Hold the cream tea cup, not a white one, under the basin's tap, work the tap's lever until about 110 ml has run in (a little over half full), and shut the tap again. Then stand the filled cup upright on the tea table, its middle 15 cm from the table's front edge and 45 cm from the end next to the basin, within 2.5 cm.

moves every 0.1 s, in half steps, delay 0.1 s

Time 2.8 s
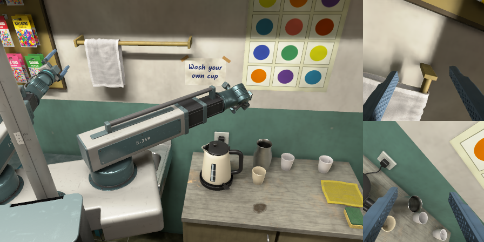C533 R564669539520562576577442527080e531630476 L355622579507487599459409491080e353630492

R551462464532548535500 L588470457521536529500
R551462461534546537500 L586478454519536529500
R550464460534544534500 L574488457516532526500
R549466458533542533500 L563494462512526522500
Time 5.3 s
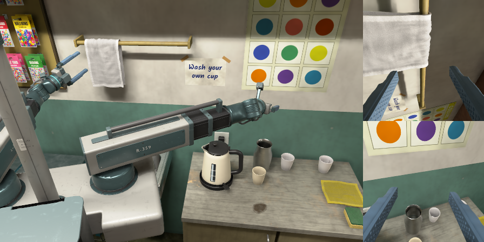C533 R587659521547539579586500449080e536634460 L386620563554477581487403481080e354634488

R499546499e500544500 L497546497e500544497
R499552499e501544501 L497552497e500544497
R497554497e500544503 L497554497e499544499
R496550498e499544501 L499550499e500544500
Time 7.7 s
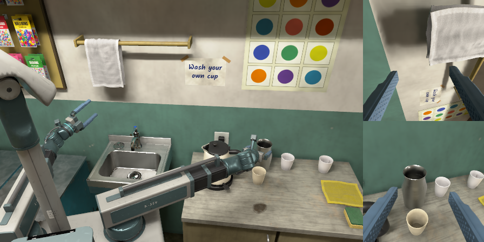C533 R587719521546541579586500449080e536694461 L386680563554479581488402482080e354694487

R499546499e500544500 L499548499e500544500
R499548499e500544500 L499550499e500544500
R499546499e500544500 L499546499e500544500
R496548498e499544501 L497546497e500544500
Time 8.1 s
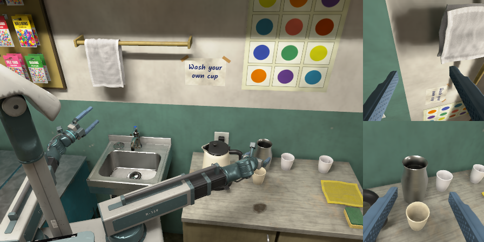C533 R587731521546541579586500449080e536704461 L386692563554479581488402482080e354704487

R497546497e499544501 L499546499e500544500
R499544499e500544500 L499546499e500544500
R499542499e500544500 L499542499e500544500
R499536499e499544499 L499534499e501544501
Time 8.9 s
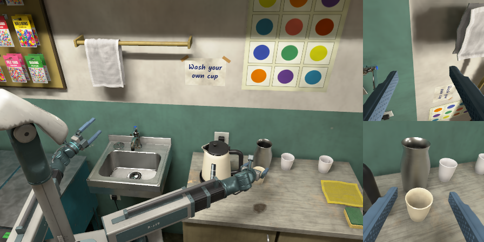C533 R587746521547539579586500449080e536721460 L386707563554477581487403481080e354721488

hold
L499498499500500500500
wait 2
R499498499
R499504499e500506500 L499504499e500506500
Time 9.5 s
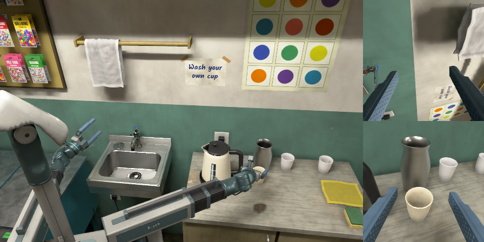C533 R587747521547539579586500449080e536722460 L386708563554477581487403481080e354722488

R499516499e500520500 L499516499e500520500
R499530499e500534500 L499532499e500534500
R499544499e501542501 L499544499e500542500
R499554499e503546503 L499554499e499546499
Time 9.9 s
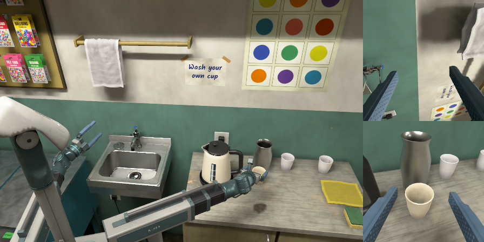C533 R587752521547539579586500449080e536726460 L386713563554477581487403481080e354726488

R499556499e503546503 L499556499e499546499
R499548499e501544501 L497550500e500544500
R499548499e500544500 L497548500e500544500
R499546499e500544500 L499548499e500544500
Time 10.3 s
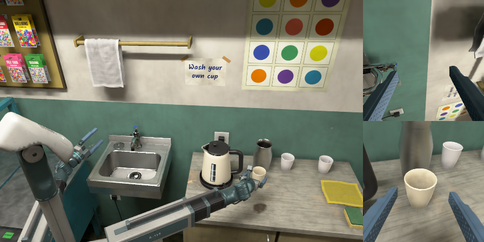C533 R587763521546541579586500449080e536736460 L386724563554479581488402482080e354736487

R499546499e500544500 L499546499e501544499
R499546499e499544501 L499546499e501544499
R499542499e500544500 L499542499e500544500
R499530499e499542499 L499532499e500542500
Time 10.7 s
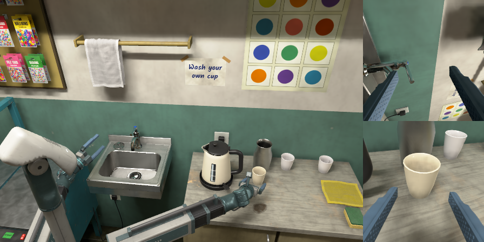C533 R587771521546541579586500449080e536746460 L386732563554478581488402482080e354746488

R499514499e499524499 Le500524500
Re500506500
hold
hold
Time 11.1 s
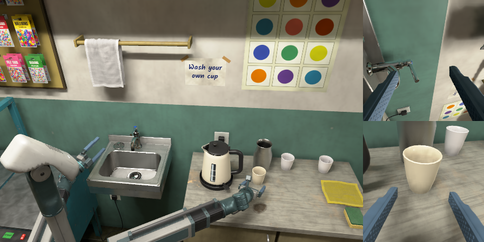C533 R587776521547539579586500449080e536751460 L386737563554477581487403481080e354751488

R500498503
R501498510
R506498519
R512496527
R517496536
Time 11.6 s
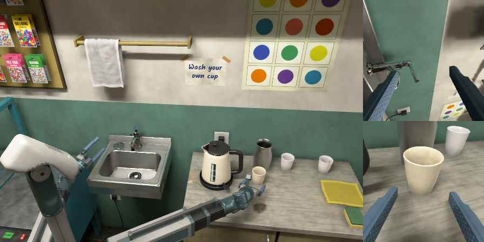C533 R588776523547539579586500449080e537751462 L386737563554477581487403481080e354751488

R519498542
R520498539
R518496535
R519496529 L497498497
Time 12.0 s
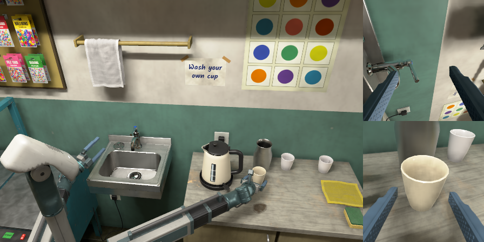C533 R592776531547539579586500449080e542751470 L386737563554477581487403481080e354751488

R514496525
R511496517
R505496512
hold
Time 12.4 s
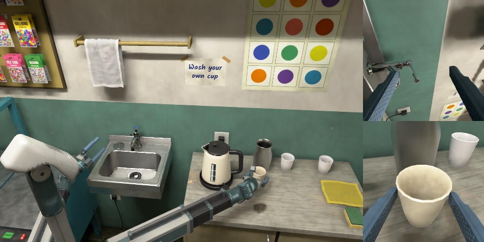C533 R596776538547539579586500449080e545751475 L386737563554477581487403481080e354751488

hold
hold
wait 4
R497496497500502500460
R497496497500502500460
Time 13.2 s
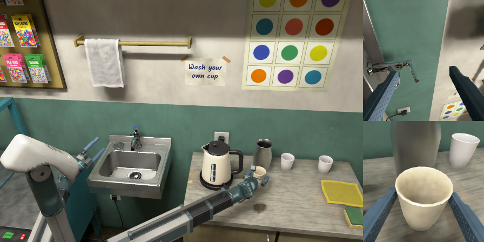C533 R596776538547539579586500449080e546751475 L386737563554477581487403481080e354751488

R499496499500500500460
R500496500500500500460
R500496497500500500460
R499496499500500500490
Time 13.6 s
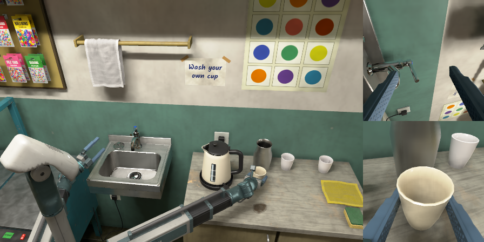C533 R596776538547539579586500449063e545751475 L386737563554477581487403481080e354751488

R499496499500500500490
R499496499500500500490
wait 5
L499496499
R499488499e500492500 L499488499e500492500
R499472499e500476500 L499474499e500476500
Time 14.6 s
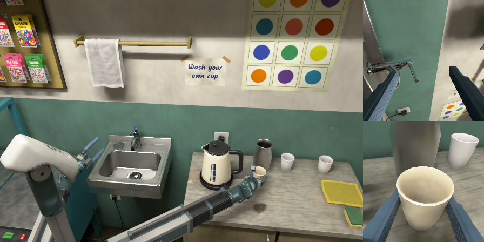C533 R596776538547539579586500449063e545751475 L386737563554477581487403481080e354751488

R499454499e500462500 L499456499e500462500
R499442499e499456499 L499444499e501456501
R499436499e499454496 L499438499e501454501
R499438499e499456496 L497442497e501456501
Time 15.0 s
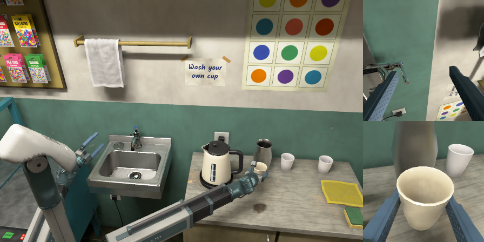C533 R596767538547538579586500449063e545744475 L386728563554476581487403480080e354744488

R499444499e499456499 L497448497e500456500
R499448499e500456500 L499450499e500456500
R497456500e501456501 L499458499e500456500
R497472500e501468501 L499472499e499468499
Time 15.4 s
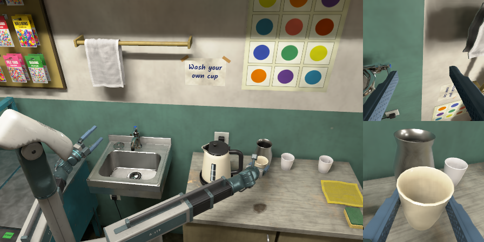C533 R596756538547538579586500449063e545734475 L386718563554476581487403480080e354734488

hold
hold
hold
hold
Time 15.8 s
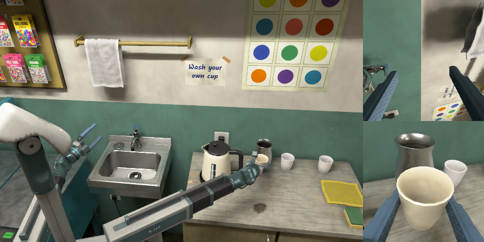C533 R596755538547539579586500449063e546730475 L386715563554477581487403481080e354730488

R496494487501498499500
R491494476501494499500
R482496460501490499500
R474496448500484500500
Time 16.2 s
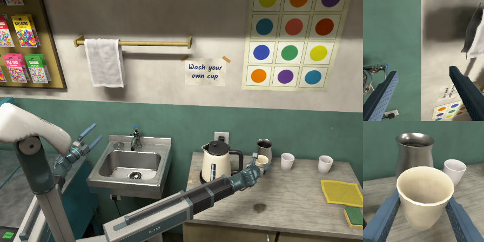C533 R595754536546539580587500450063e545730473 L386716563554477581487403481080e354730488

R459496435500478500500
R444496427500474500500
R427496426500470500500
R414498433500466500500
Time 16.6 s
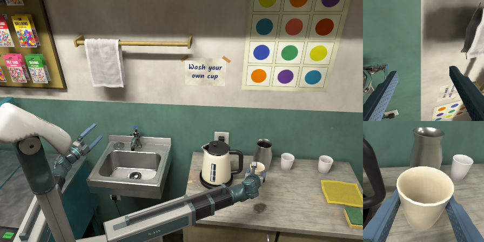C533 R587754523533539586593500464063e544730459 L386715563554477581487403481080e354730488

R402498443500462500500
R394498453500462500500
R390498463500462500500
R387498471500462500500
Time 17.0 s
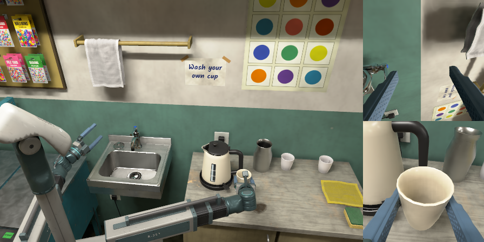C533 R565754509507539592600500492063e538730445 L386715563554477581487403481080e354730488

R385498481500462500500
R384498489500462500500
R384498498500462500500
R385498505500462500500
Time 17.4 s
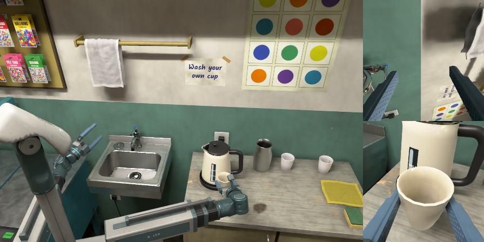C533 R540754506482539590598500520063e529730441 L386715563554477581487403481080e354730488

R385498513500462500500
R386498520500464500500
R388498526500464500500
R392498534500466500500
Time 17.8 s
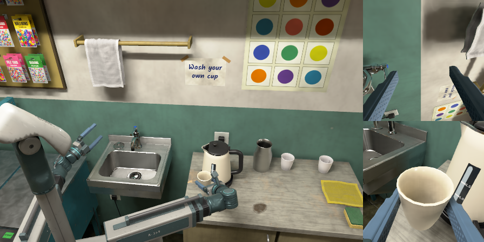C533 R516754509459539582589499545063e520730446 L386715563554477581487403481080e354730488

R395496539500468500500 L501498501
R398496542501470501500 L504498504
R400496548501472501500 L508498509
R403496551500476500500 L514498512
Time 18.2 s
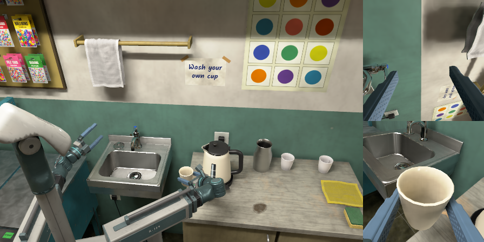C533 R496755516442539572578500563063e511730458 L386716564554477581487403481080e355730488

R406498554500478500500 L519496518
R407496555500478500500 L522496524
R408496557501480501500 L526496528
R408496557501482501500 L528496528
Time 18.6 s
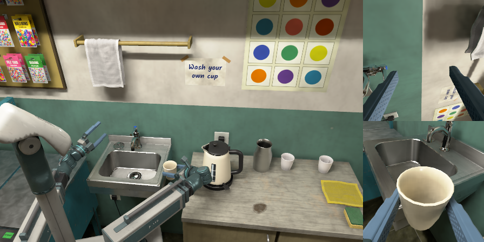C533 R473755529429540559564500577063e502730472 L391715569554477581487403481080e358730492

R410496556500484500500 L530496527
R411496557500484500500 L528496528
R410496558501486501500 L526496525
R410496558501486501500 L524496524500500500500
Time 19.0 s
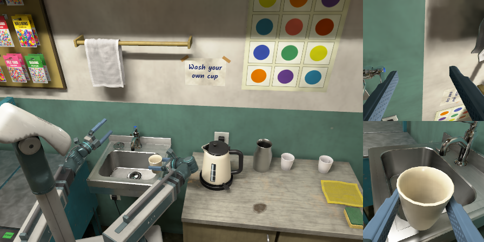C533 R453755541422540549553500585063e491730487 L398715575554477581487403481080e363730499

R410496556501486501500 L520496519
R410496556500486500500 L516496515
R411496554500486500500 L511496509
R417496549501488501500 L507496505
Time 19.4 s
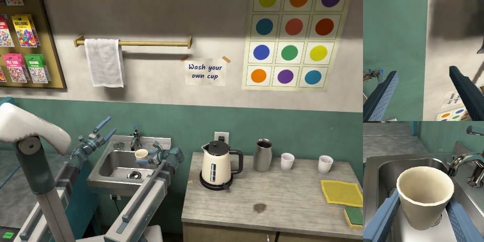C533 R434755553417540540544500590063e479730502 L402715579554476581487403480080e367730504

R430494542501490501500
R445496534501490501500
R461496525500492500500
R474496516
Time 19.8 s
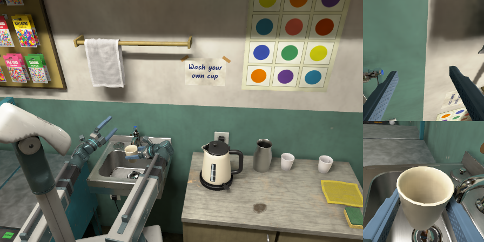C533 R421755560415539534537500593063e469730515 L403715580554476581487403480080e368730504

R487496507
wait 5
L500496497
hold
hold
R500498497 L500498497
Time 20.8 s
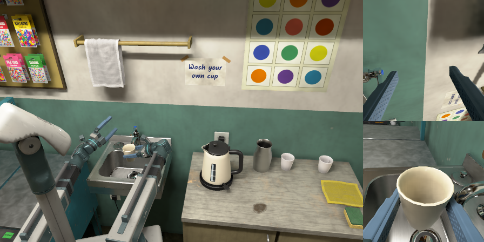C533 R417755563414539533535500594063e467730518 L403715580554476581487403480080e368730504

R500506497e501510501 L500506497e500510500
R500520497e501526501 L500520497501500499500e500526500
R500538497e501538501 L499538499e500538500
R500550497e500546503 L499550499e499546499
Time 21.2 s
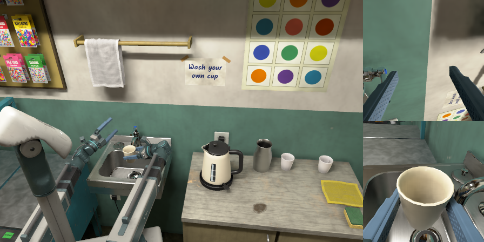C533 R418757563414539533535500594063e467732518 L403717580554476581487403480080e368732504

R499556499e498546504 L500556497e499546499
R499552499e498544504 L500552497e499544499
R499546499e500544503 L500548497e500544500
R500542497e501544501 L499542499e500544500
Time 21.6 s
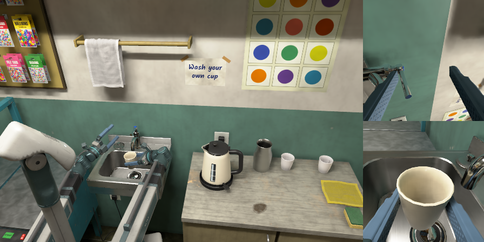C533 R417769563415541532535500594063e467742518 L403730580554478581487403482080e368742504

R500530497e504542502 L500530497e501542501
L500514497
hold
R500494497 L497494497
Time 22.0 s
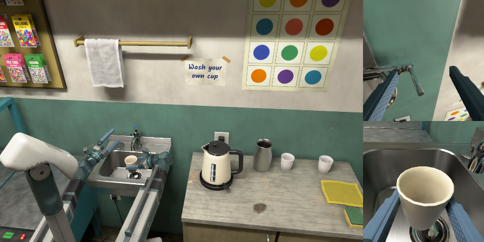C533 R417775563414539533535500594063e467750518 L403735580554476581487403480080e368750505

hold
hold
R500496503 L504498499500500500460
R500496506 L507498502501500501460
